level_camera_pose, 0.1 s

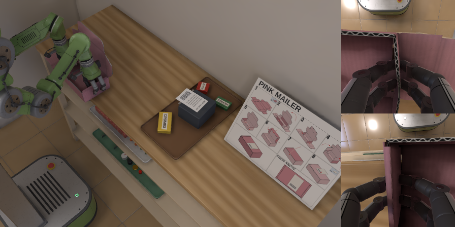R -333 1220 1057, 11 99 -11, -66 16 74, 3, tips 18 -12 142, 18 7 139, -18 6 139, -18 -12 142. L -484 1231 1221, 3 100 2, -68 1 73, 0, tips 18 7 146, 18 -6 146, -18 -7 146, -18 7 146. Base. Camera 2110, 0 80 60, 100 0 0
R417805514511599489434516574003t500500500i500500500m500500500r500500500 L379808555503600502432501573000t500500500i500500500m500500500r500500500 B500500500

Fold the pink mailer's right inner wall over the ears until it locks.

R417807514520596479435529571000t500519489i500476486m500477487r500533478 L379809555503600502432501573000t500486493i499520490m500521489r499477487
